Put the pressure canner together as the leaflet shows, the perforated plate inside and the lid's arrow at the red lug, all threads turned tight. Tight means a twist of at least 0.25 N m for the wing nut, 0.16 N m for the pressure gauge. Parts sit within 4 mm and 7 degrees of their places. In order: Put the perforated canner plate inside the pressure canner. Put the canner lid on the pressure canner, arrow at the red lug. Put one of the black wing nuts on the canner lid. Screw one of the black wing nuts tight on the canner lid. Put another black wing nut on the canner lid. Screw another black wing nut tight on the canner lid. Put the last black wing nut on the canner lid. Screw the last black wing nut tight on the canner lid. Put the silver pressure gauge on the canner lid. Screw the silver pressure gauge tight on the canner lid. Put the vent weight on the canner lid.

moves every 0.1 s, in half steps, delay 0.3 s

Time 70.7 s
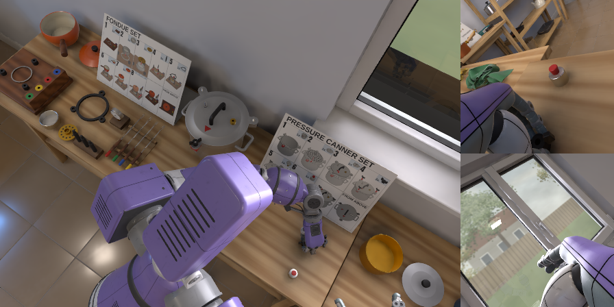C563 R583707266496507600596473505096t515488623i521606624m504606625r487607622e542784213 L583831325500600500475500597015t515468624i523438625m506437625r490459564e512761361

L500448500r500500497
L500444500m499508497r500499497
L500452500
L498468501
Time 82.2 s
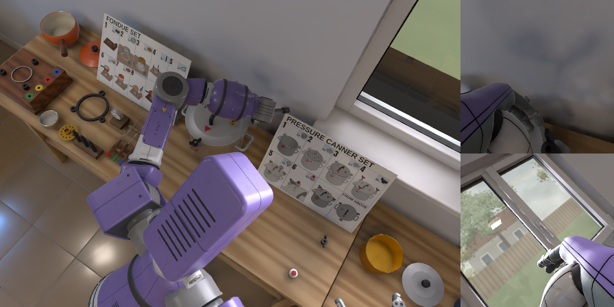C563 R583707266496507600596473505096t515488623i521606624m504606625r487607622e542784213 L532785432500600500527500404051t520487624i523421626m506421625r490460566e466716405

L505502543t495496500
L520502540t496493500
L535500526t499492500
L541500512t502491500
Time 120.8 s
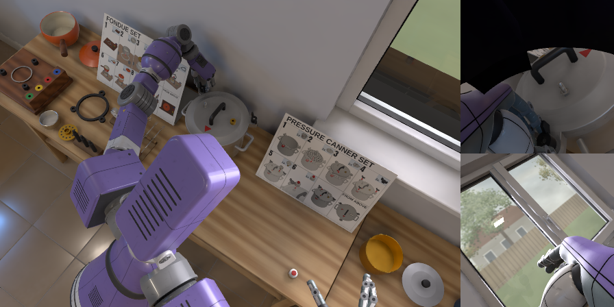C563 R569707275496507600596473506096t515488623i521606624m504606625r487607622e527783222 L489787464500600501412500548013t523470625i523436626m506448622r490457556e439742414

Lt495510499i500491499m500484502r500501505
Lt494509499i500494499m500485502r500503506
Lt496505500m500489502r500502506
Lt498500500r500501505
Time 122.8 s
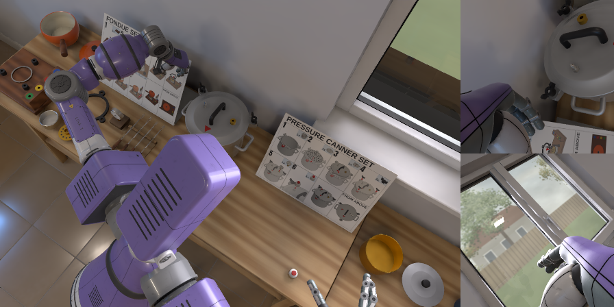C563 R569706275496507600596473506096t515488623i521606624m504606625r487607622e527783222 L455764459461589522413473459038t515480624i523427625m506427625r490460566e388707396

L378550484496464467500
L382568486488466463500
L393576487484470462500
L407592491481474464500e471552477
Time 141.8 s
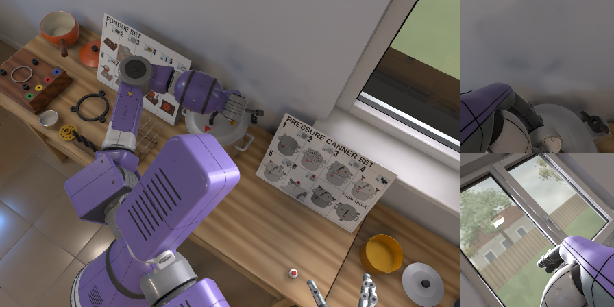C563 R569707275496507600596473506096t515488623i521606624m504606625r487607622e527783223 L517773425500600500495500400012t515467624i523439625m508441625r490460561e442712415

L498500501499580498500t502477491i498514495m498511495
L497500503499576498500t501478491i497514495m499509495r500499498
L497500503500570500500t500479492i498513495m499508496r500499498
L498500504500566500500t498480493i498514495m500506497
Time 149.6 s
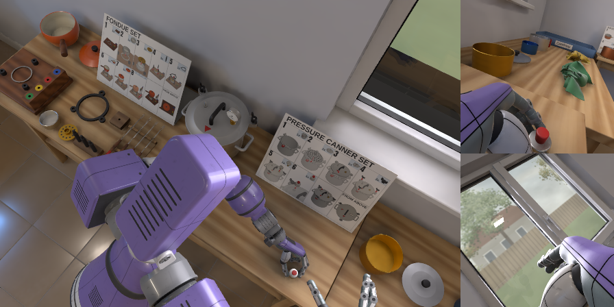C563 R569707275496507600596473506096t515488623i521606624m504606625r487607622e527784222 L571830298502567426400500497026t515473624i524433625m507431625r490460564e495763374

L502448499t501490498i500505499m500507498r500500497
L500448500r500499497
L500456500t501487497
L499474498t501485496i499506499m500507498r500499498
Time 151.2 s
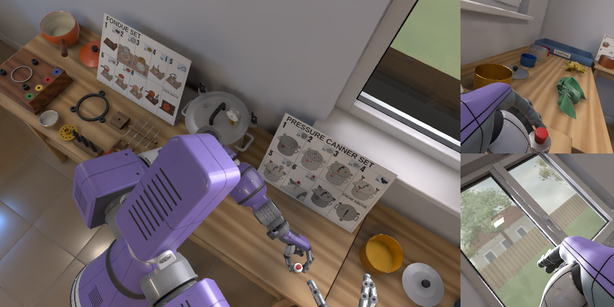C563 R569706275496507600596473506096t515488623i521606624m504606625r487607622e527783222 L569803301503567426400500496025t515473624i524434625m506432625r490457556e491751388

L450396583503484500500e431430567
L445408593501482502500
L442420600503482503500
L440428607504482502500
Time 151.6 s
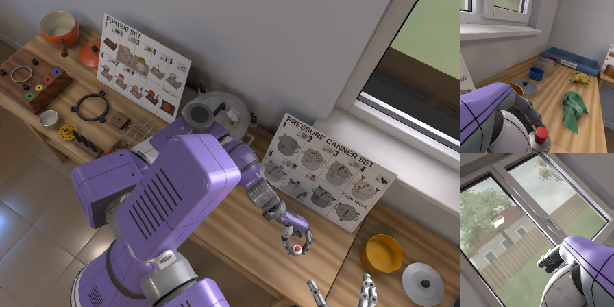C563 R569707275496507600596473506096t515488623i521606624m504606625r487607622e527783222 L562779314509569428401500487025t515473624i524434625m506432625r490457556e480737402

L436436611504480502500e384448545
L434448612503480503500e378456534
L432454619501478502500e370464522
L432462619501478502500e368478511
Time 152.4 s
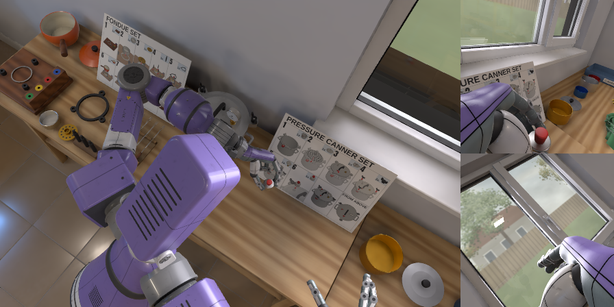C563 R569707275496507600596473506096t515488623i521606624m504606625r487607622e528784223 L538754358529572436409500459025t515473624i524434625m506432625r490457556e432721416

L430494623500476500500
L432498622500476500500
L431504620500476500500
L430510623499476498500
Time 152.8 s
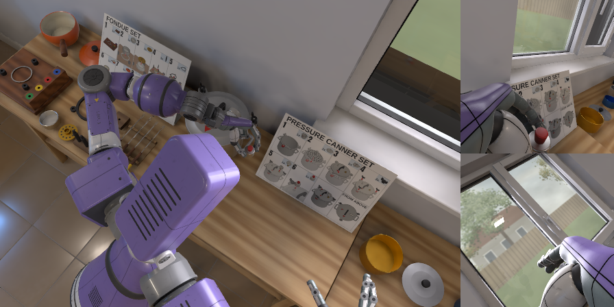C563 R569707275496507600596473506096t515488623i521606624m504606625r487607622e527783223 L524750384539572442417500444025t515473624i524434625m506432625r490457556e408723410

L430518623499476498500e441510466
L430526623499476498500e453512471
L432538619499476498500e464512475
L436548611499478496500e475508482
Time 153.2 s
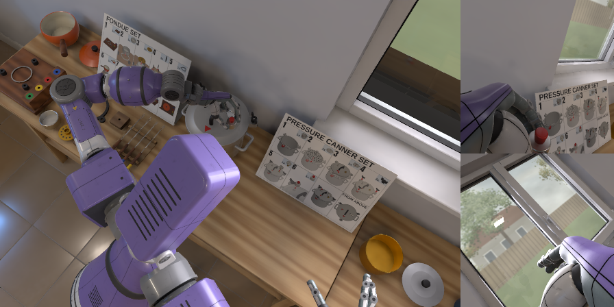C563 R569707275496507600596473506096t515488623i521606624m504606625r487607622e527783223 L510752409549571449428500431025t515473624i524434625m506432625r490457556e393724402

L444564596499482498500e487508490
L454574580499484498500
L471572553500490500500
L486556527500494500500
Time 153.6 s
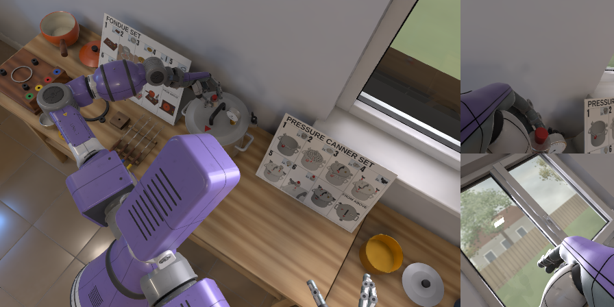C563 R569707275496507600596473506096t515488623i521606624m504606625r487607622e527783222 L495762435558569458441501419025t515473624i524434625m506432625r490457556e388726398

L495534509
L497514503
hold
hold
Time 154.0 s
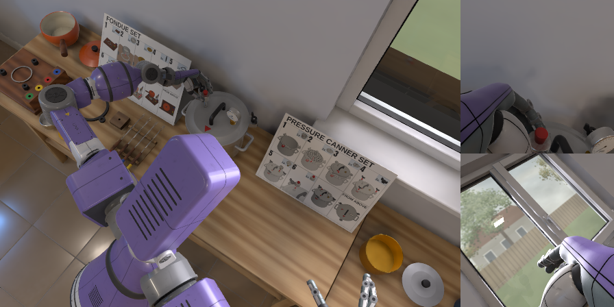C563 R569707276496507600596473506096t515488623i521606624m504606625r487607622e528784222 L492773443561569460445500417025t515473624i524434625m506432625r490457556e389727399

L500508497501500502500
L500514497503500503500
L500516497
L500512500
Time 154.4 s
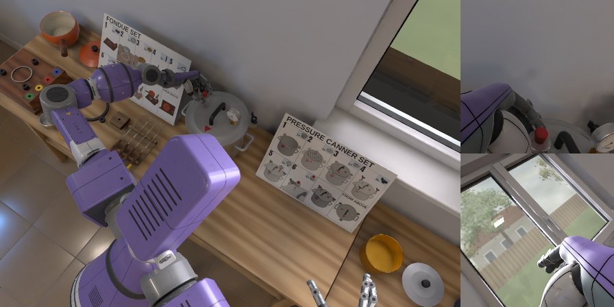C563 R569707275496507600596473506096t515488623i521606624m504606625r487607622e528784222 L491774443561569460445500416025t515473624i524434625m506432625r490457556e389727399

L500512500
L500512500
L500510500
L500508500
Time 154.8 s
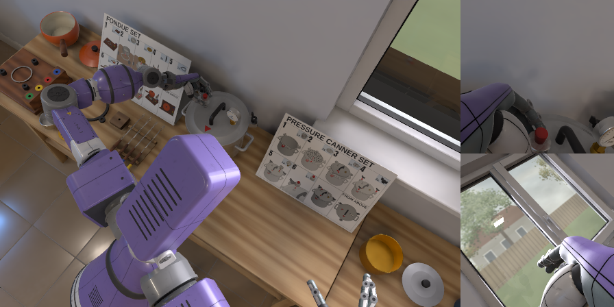C563 R569707275496507600596473506096t515488623i521606624m504606625r487607622e528784222 L491778443560570461445500416025t515473624i524434625m506432625r490457556e390727400

L500506500
L500502500
hold
L500498500501500502500
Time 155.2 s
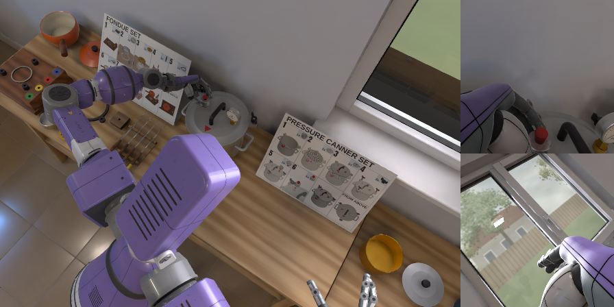C563 R569707276496507600596473506096t515488623i521606624m504606625r487607622e528784222 L491780443560570461445500416025t515473624i524434625m506432625r490457556e390727400

hold
hold
L500506500
L500512500
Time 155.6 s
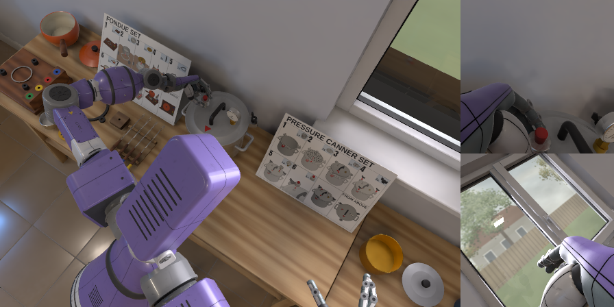C563 R569707275496507600596473506096t515488623i521606624m504606625r487607622e528784222 L491780443559571461445501416025t515473624i524434625m506432625r490457556e390727400

L500516500
L500514500
hold
hold
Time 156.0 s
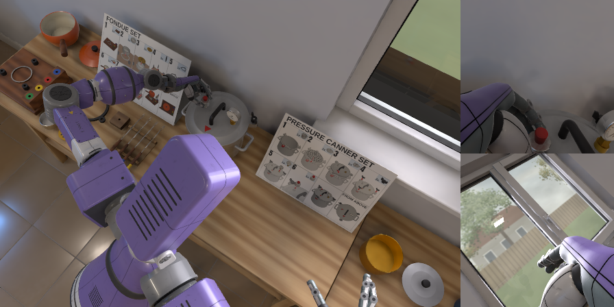C563 R569707275496507600596473506096t515488623i521606624m504606625r487607622e528784222 L491781443559571461445500416025t515473624i524434625m506432625r490457556e391727400

hold
Lt500492498i499504499m500504499
Lt500499500i500501500m500501500
Lt500501500i500499500m500499500
Lt500501500i500498500m500498500
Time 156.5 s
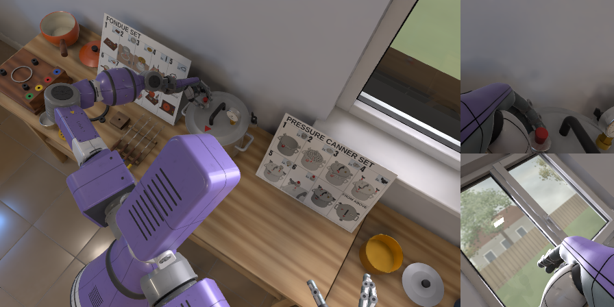C563 R569707275496507600596473506096t515488623i521606624m504606625r487607622e528784222 L491783443559571461445501416025t515473624i524434625m506432625r490457556e391727401

Lt500502500i500498500m500498500
Lt500502500i500497500m500497500
Lt500508500i500492500m500493500r500501504
Lr500501505
L500498500r500501506
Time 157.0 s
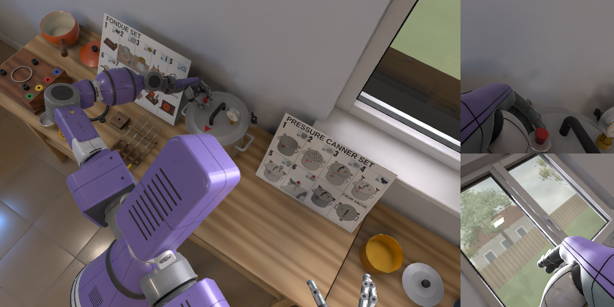C563 R569707275496507600596473506096t515488623i521606624m504606625r487607622e528784222 L491783443559571461445501416031t515476624i524431625m506429625r490457556e391727401

Li500498500r500501505
L496492501r500501505
L491474505
L487454506502502499500
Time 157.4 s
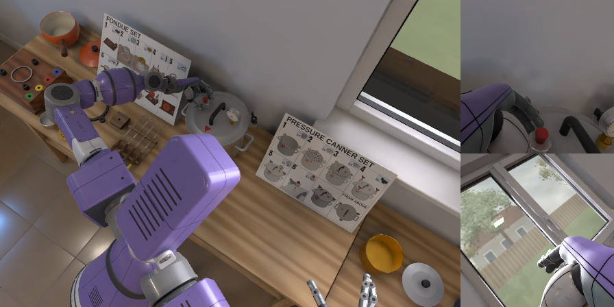C563 R569707275496507600596473506096t515488623i521606624m504606625r487607622e528784222 L491783443559571461445501416045t515483624i524424625m506423625r490459562e391727401

L483436504509508498500
L482432494525518495500
Re498500501 L486440477548534492500e470518473
L491458461564544489500e470530467
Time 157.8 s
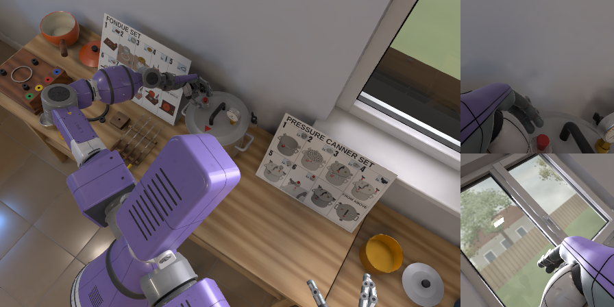C563 R569707275496507600596473506096t515488623i521606624m504606625r487607622e528784222 L489774444559571462444503418045t515483624i524423625m506423625r490460566e388727398

L494468453574546486500e469540463
L493476448577542483500e467550457
L493478448580536480500e472562453
L492484450580532480500e477578447
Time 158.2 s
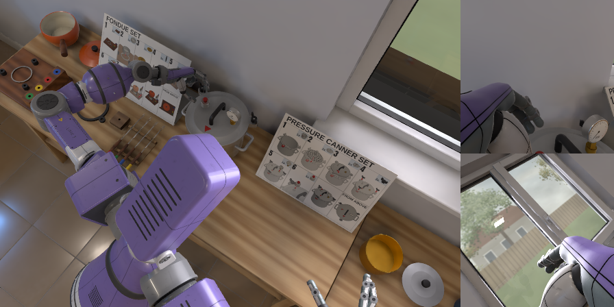C563 R569707276496507600596473506096t515488623i521606624m504606625r487607622e528784222 L486765439556579475428532439045t515483624i524423625m506423625r490460566e381732392

L493486451577526477500
L495490457569520479500
L499496470551512483500
L499498483532506489500
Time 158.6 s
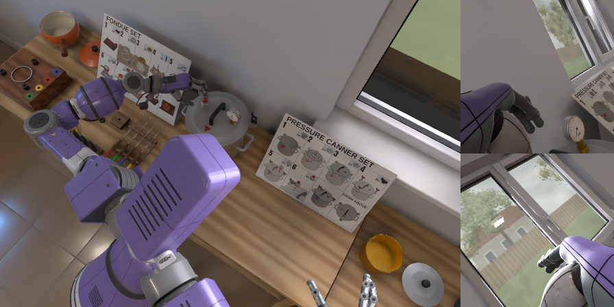C563 R569706275496507600596473506096t515488623i521606624m504606625r487607622e527783223 L485761430564577505425564486045t515483624i524423625m506423625r490460566e376747381

L499500493513502494500
hold
hold
hold
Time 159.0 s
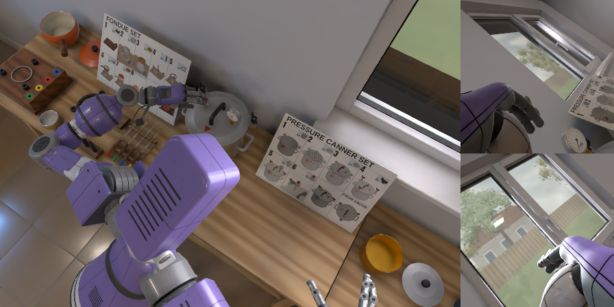C563 R569707275496507600596473506096t515488623i521606624m504606625r487607622e527783223 L485759425573564524432572514045t515483624i524423625m506423625r490460566e377758374

hold
hold
L498500501
hold
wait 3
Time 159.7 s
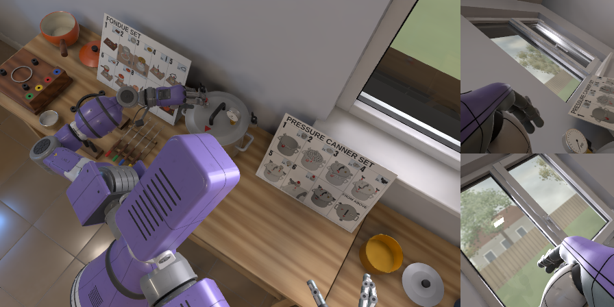C563 R569707275496507600596473506096t515488623i521606624m504606625r487607622e527783223 L485759425573564523432572514045t515483624i524423625m506423625r490460566e377758374

hold
hold
hold
hold
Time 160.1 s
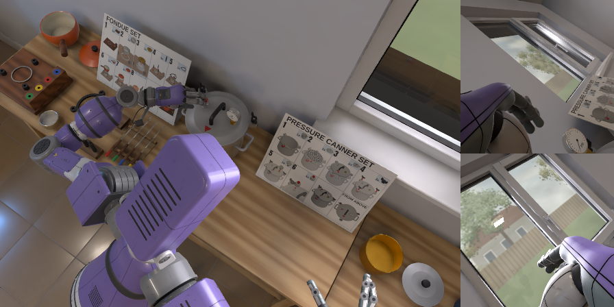C563 R569707275496507600596473506096t515488623i521606624m504606625r487607622e527783223 L485759425573564523432572514045t515483624i524423625m506423625r490460566e377758374

hold
hold
hold
hold
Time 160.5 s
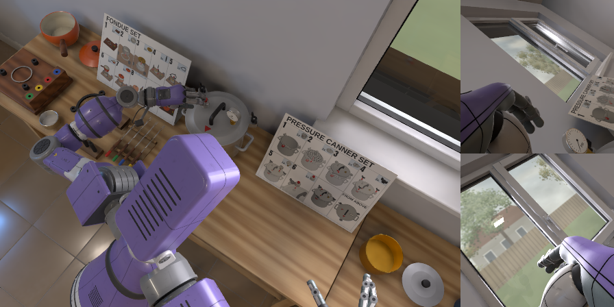C563 R569707275496507600596473506096t515488623i521606624m504606625r487607622e527783223 L485759425573564523432572514045t515483624i524423625m506423625r490460566e377758374

done
